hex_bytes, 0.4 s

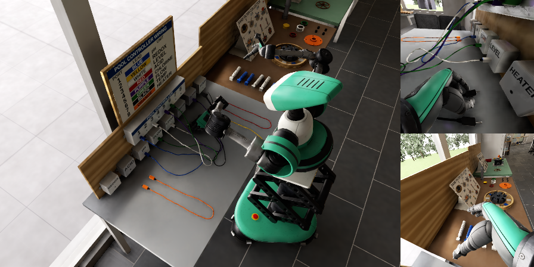R 288 1090 1437, -60 71 36, 52 0 85, 96, tips 15 -12 123, 21 106 124, 4 106 125, -13 107 122, -28 104 102. L -50 1338 1091, -59 77 24, 37 -1 93, 12, tips 15 -28 124, 15 -66 125, 7 -44 74, -10 -40 66, -22 -39 60. Base. Camera 1353, 0 79 61, 100 0 0

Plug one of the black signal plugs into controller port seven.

8008008008008008000008008008008008008008008008008008008008008008007EE804819800800800E02800800800800800800800800800800800800800800800800800800
